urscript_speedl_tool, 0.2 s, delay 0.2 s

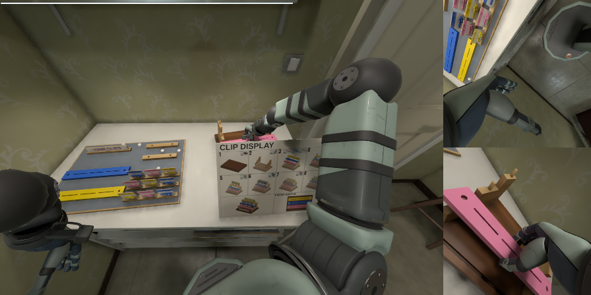R 135 515 527, 0 100 1, -22 -1 98, 40, tips 15 11 105, 19 63 106, 3 63 107, -10 76 102. L -316 381 2, -9 55 -83, 27 -79 -55, 81, tips 13 10 103, 18 -89 104, 3 -90 105, -11 -90 102. Base. Head -26 47. Camera 607, 0 73 68, 100 0 0

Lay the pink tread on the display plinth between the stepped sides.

speedl(in_tool([0.000, 0.000, 0.038, 0.00, 0.02, 0.00]), a=5) # right
rq_move(176) # right
set_thumb([0.000, 0.000, 0.000]) # right
set_index([0.000, 0.000, 0.000]) # right
set_middle([0.000, 0.000, 0.000]) # right
set_ring([0.000, 0.000, 0.000]) # right
speedl(in_tool([-0.001, 0.000, 0.001, 0.00, 0.00, 0.00]), a=5) # left
rq_move(0) # left
set_thumb([0.000, 0.000, 0.000]) # left
set_index([0.000, 0.000, 0.000]) # left
set_middle([0.000, 0.000, 0.000]) # left
set_ring([0.000, 0.000, 0.000]) # left
set_base([0.000, 0.000, 0.00])
set_head([0.00, 0.00])
